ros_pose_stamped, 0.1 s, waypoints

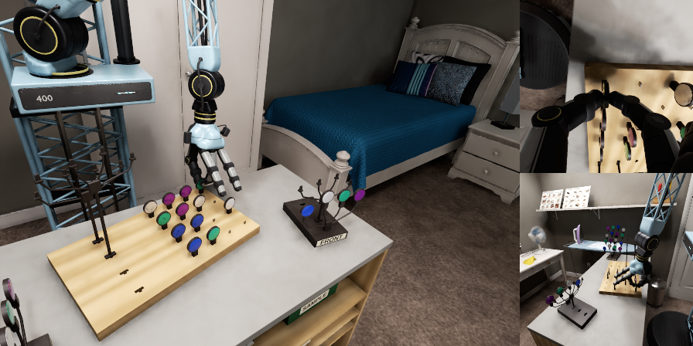R 410 287 81, 11 -12 -99, 96 28 8, 3, tips 0 -15 176, 30 125 157, 0 12 179, -30 125 157. Base. Camera 1136 -12 573, -70 50 -51, 53 84 9
pose: {position: {x: 0.4099, y: 0.2875, z: 0.0810}, orientation: {x: 0.600, y: 0.796, z: -0.014, w: 0.082}}
gripper: {position: 0.0032}
thumb: {thumb_x: 0.0000, thumb_y: -0.0148, thumb_z: 0.1759}
index: {index_x: 0.0303, index_y: 0.1245, index_z: 0.1569}
middle: {middle_x: 0.0000, middle_y: 0.0117, middle_z: 0.1786}
ring: {ring_x: -0.0303, ring_y: 0.1248, ring_z: 0.1567}
base: {forward: 0.0000, left: 0.0000, turn_left: 0.000}

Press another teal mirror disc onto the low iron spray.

pose: {position: {x: 0.4107, y: 0.2875, z: 0.0906}, orientation: {x: 0.599, y: 0.796, z: -0.014, w: 0.082}}
gripper: {position: 0.0000}
thumb: {thumb_x: 0.0000, thumb_y: -0.0142, thumb_z: 0.1757}
index: {index_x: 0.0303, index_y: 0.1251, index_z: 0.1573}
middle: {middle_x: 0.0000, middle_y: 0.0102, middle_z: 0.1771}
ring: {ring_x: -0.0303, ring_y: 0.1243, ring_z: 0.1572}
base: {forward: 0.0005, left: 0.0000, turn_left: 0.000}
